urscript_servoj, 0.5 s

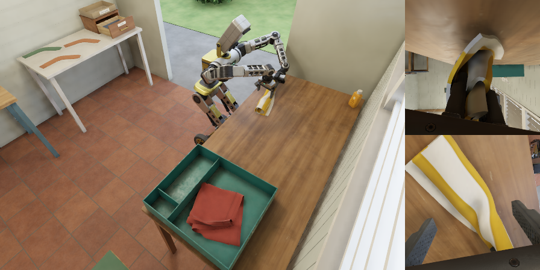R joints 129 23 -120 92 -47 73 155, 438 -65 122, -5 15 -99, -98 18 7, 101. L joints 111 54 -129 105 -3 40 67, 431 89 62, 1 -91 -41, 97 -9 23, 15. Torso joints 234. Base. Camera 944 -1368 1180, -44 51 -74, 79 61 -5
servoj([2.2505, 0.4013, -2.0988, 1.6140, -0.8215, 1.2689, 2.7069]) # right
rq_move(20) # right
servoj([1.9331, 0.9454, -2.2464, 1.8360, -0.0533, 0.6979, 1.1644]) # left
rq_move(220) # left
set_torso([0.234])
set_base([0.000, 0.000, 0.0000])

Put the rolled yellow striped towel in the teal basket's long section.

servoj([2.2376, 0.1924, -2.0668, 1.4912, -0.8737, 1.3500, 2.6088]) # right
rq_move(9) # right
servoj([1.9095, 0.9488, -2.2162, 1.8247, -0.0713, 0.7057, 1.3622]) # left
rq_move(227) # left
